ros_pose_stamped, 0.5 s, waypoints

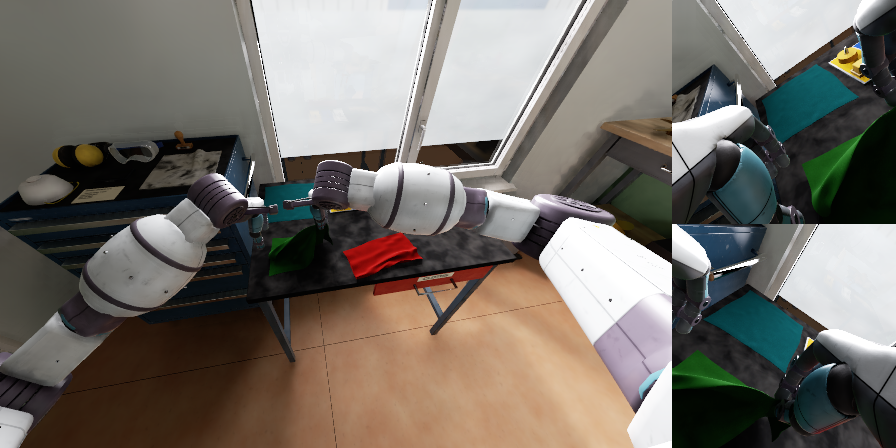R 697 -52 931, -1 0 -100, 100 0 -1, 0, tips 22 58 151, 30 76 153, 6 70 154. L 697 132 921, -1 0 -100, -100 1 1, 53, tips 21 -20 154, 30 -96 155, 6 -91 155. Base. Head -10 45. Camera 204 -14 1427, 70 -12 -71, -17 -99 0
right_pose: {position: {x: 0.6967, y: -0.0522, z: 0.9308}, orientation: {x: -0.705, y: -0.709, z: 0.001, w: 0.003}}
right_gripper: {position: 0.0000}
right_thumb: {thumb_x: 0.0223, thumb_y: 0.0584, thumb_z: 0.1513}
right_index: {index_x: 0.0300, index_y: 0.0762, index_z: 0.1534}
right_middle: {middle_x: 0.0063, middle_y: 0.0703, middle_z: 0.1541}
left_pose: {position: {x: 0.6966, y: 0.1318, z: 0.9215}, orientation: {x: 0.704, y: -0.710, z: -0.004, w: 0.004}}
left_gripper: {position: 0.0532}
left_thumb: {thumb_x: 0.0210, thumb_y: -0.0197, thumb_z: 0.1536}
left_index: {index_x: 0.0300, index_y: -0.0959, index_z: 0.1547}
left_middle: {middle_x: 0.0060, middle_y: -0.0908, middle_z: 0.1546}
base: {forward: 0.0000, left: 0.0000, turn_left: 0.000}
head: {pan: -0.173, tilt: 0.787}

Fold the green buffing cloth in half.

right_pose: {position: {x: 0.6967, y: -0.0521, z: 0.9308}, orientation: {x: -0.705, y: -0.709, z: 0.001, w: 0.003}}
right_thumb: {thumb_x: 0.0245, thumb_y: 0.0788, thumb_z: 0.1418}
right_index: {index_x: 0.0291, index_y: 0.0647, index_z: 0.1493}
right_middle: {middle_x: 0.0062, middle_y: 0.0624, middle_z: 0.1510}
left_pose: {position: {x: 0.6965, y: 0.1182, z: 0.8988}, orientation: {x: 0.704, y: -0.710, z: -0.004, w: 0.004}}
left_gripper: {position: 0.0583}
left_thumb: {thumb_x: 0.0211, thumb_y: -0.0186, thumb_z: 0.1532}
left_index: {index_x: 0.0298, index_y: -0.0974, index_z: 0.1545}
left_middle: {middle_x: 0.0060, middle_y: -0.0976, middle_z: 0.1549}
base: {forward: 0.0001, left: 0.0000, turn_left: 0.000}
head: {pan: -0.171, tilt: 0.785}
